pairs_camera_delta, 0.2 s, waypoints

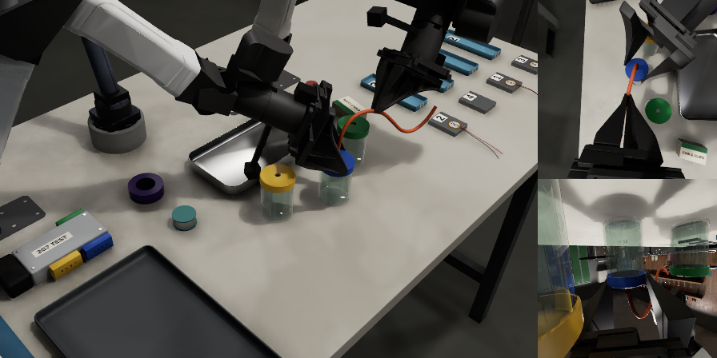R 111 -29 952, 92 35 20, 3 -56 83, 54. L 169 -114 936, -34 93 14, -56 -32 77, 4. Camera 669, 1 -76 -65

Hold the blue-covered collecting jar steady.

R: position x=+0 y=+0 z=+0 rotation rx=+0.0 ry=+0.0 rz=+0.1 grip=-3 | L: position x=+1 y=+5 z=+3 rotation rx=+0.6 ry=-0.6 rz=+0.7 grip=-4
